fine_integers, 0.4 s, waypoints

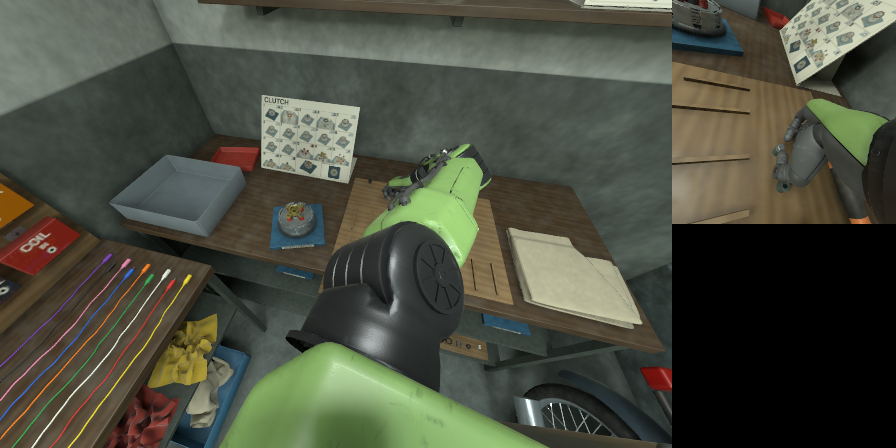R 123 -720 25, -1 14 -99, 94 -33 -6, 9, tips 18 30 107, 18 65 108, 7 44 74, -10 40 66. Base. Head -66 52. Camera 80 -69 673, 25 -56 -79, -91 -41 0
12254,-72038,2471,-24668,-17342,-1112,942,1764,2976,10666,1814,6462,10822,673,4375,7375,-979,4027,6595,0,0,0,-11527,9089

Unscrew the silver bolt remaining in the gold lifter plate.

12828,-71790,4456,-23501,-18806,-1209,927,1767,2959,10703,1812,6470,10831,675,4380,7306,-978,4026,6606,-1,0,-1,-11523,9089
